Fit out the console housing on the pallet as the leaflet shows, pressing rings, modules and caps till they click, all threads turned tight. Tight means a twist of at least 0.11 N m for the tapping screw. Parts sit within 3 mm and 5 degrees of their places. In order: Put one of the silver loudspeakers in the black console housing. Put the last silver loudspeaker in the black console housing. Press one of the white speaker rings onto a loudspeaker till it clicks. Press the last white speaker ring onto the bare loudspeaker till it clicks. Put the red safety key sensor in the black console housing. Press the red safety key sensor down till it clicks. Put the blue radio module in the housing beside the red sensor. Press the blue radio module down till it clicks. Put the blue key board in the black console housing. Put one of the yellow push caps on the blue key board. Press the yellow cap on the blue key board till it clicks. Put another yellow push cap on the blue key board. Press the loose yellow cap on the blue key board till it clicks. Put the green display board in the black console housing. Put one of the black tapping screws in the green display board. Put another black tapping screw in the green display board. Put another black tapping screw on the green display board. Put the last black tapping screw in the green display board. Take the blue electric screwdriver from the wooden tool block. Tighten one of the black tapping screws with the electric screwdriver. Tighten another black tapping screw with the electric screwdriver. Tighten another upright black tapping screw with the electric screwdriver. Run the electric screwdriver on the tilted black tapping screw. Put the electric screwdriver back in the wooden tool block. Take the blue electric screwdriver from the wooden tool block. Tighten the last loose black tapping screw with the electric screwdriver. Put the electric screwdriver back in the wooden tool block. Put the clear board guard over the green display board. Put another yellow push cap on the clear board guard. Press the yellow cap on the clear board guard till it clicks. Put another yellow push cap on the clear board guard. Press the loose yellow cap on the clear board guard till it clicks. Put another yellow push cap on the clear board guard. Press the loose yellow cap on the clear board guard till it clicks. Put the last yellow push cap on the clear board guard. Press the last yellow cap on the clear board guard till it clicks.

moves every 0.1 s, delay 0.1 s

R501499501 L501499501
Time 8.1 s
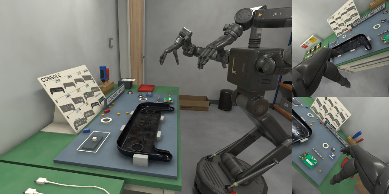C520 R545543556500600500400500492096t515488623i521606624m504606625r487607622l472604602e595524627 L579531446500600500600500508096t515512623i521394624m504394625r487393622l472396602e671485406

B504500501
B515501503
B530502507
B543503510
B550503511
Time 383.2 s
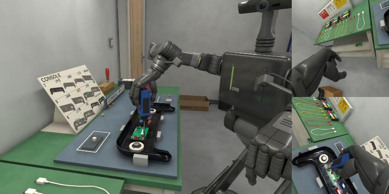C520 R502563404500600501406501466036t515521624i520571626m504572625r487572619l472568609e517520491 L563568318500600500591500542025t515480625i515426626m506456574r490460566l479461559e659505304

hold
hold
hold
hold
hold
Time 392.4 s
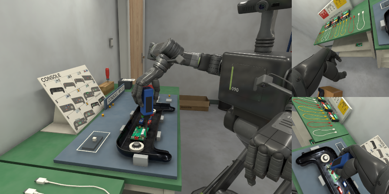C520 R505562403501600498406500466036t515521624i521571626m504573625r486573620l472568609e518520492 L563568318501600500591499542025t515480625i515426626m506456574r490460566l479461559e659505304

R500504501
R500504502
hold
R500500502
hold
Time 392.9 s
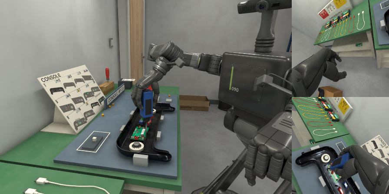C520 R504564403501600498406500466036t515521624i521571626m504573625r486573620l472568609e517521492 L563568318501600500591499542025t515480625i515426626m506456574r490460566l479461559e659505304

hold
hold
hold
R501495502
R502493501
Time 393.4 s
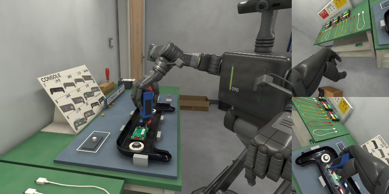C520 R504564403501600498406500466036t515521624i521571626m504573625r486573620l472568609e517521492 L563568318501600500591499542025t515480625i515426626m506456574r490460566l479461559e659505304

R502491501
R503492500500500501500
R509495502501500505500
R517499503502500510500
R523503505502500514500
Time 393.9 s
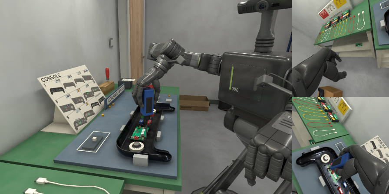C520 R506562403499600499406498466036t515521624i521571626m504573625r486573620l472568609e517520491 L562568318501600500591499542025t515480625i515426626m506456574r490460566l479461559e659505304

R526504505503500516500
R526504505503500516500
R525503504503500515500e501489477
R522503504502500514500e503484477
R518502504502500511500e505481478
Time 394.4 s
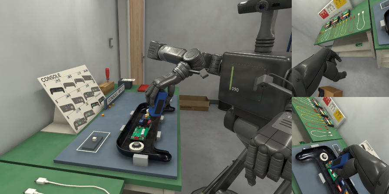C520 R517564405471596503410474465036t515521624i521571626m504573625r486573620l472568609e518515481 L563568318501600500591499542025t515480625i515426626m506456574r490460566l479461559e659505304

R513502504502500508500e505484482
R508500503501500505500e505487487
R504502502501500502500e504489492
R501503502e503492496
R499504501e503492497
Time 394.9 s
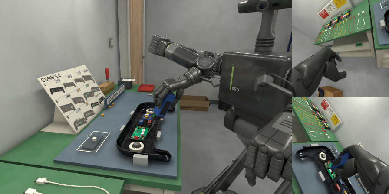C520 R522566406461592505413465464036t515521624i522571626m504573625r486573620l472568609e520508476 L563568318501600500591499542025t515480625i515426626m506456574r490460566l479461559e659505304

R499504501t503540485m500488496r502492498e503493497
R499502501e501495500
Re500498501
hold
hold
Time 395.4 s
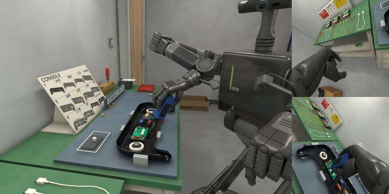C520 R521568406461592506413465464036t516521624i522571626m504572625r487572620l472568609e520507475 L563568318501600500591499542025t515480625i515426626m506456574r490460566l479461559e659505304

hold
R501499500500500501500e502495496
R501501500e504493493
R500500500e505491494
R499500501501500501500e504491496
Re503494497
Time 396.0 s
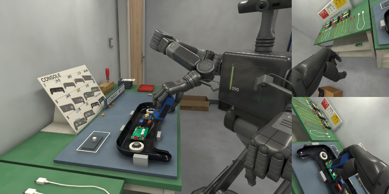C520 R521568406460591506414465464036t516521624i522571626m504572625r487572620l472568609e521505474 L563568318501600500591499542025t515480625i515426626m506456574r490460566l479461559e659505304

R500499501500500500500
hold
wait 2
R500498500
R500498499
R500498498
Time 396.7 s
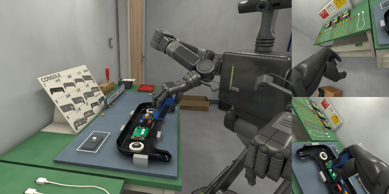C520 R521569405460591506414465464036t516521624i522571626m504572625r487572620l472568609e522503473 L563568318501600500591499542025t515480625i515426626m506456574r490460566l479461559e659505304

R500498499
R500498499
R500498499
R501498499
R502498499
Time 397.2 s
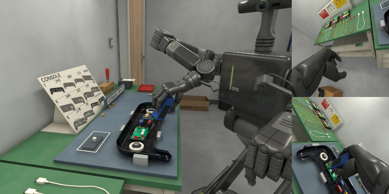C520 R520569404460591506414465464036t516521624i521571626m504572625r487572620l472568609e522503472 L563568318501600500591499542025t515480625i515426626m506456574r490460566l479461559e659505304

R503498500
R503498500
R503499501
R502499501
R502498501
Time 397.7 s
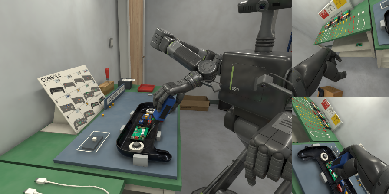C520 R522569404460591506414464464036t516520624i521571626m504572625r487572619l472568609e522503471 L563568318501600500591499542025t515480625i515426626m506456574r490460566l479461559e659505304

R501498501
Rt501540485
hold
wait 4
R500498500
R500498499
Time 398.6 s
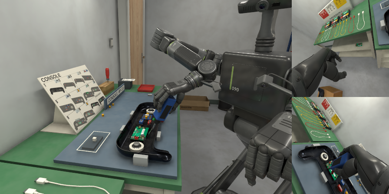C520 R522568403460591506414465464036t516520624i521571626m504572625r487572619l472568609e522503471 L563568318501600500591499542025t515480625i515426626m506456574r490460566l479461559e659505304

R501498498
hold
R502499500
R503499500
hold
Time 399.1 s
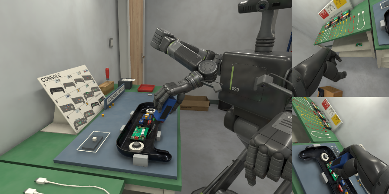C520 R522569402460591506414465464036t516520624i521571626m504572625r487572619l472568609e522503470 L563568318501600500591499542025t515480625i515426626m506456574r490460566l479461559e659505304

R503498500
R503498501
hold
hold
Rt500540485r501493499
hold
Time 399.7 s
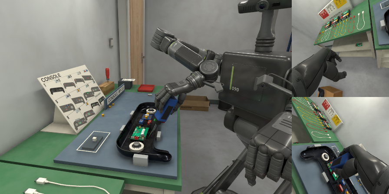C520 R523569402460591506414464464036t516520624i521571626m504572625r487572619l472568609e522503469 L563568318501600500591499542025t515480625i515426626m506456574r490460566l479461559e659505304

hold
hold
hold
R496493504499500496500
R491489507498500492500
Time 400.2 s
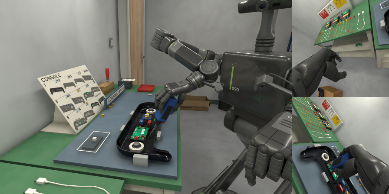C520 R523569402460592506414465464036t515521624i522571626m504572625r487573620l472568609e522503469 L563568318501600500591499542025t515480625i515426626m506456574r490460566l479461559e659505304

R485488509498500489500
R482490510498500487500
R479491510497500485500
R478491510497500484500
R478491510497500485500
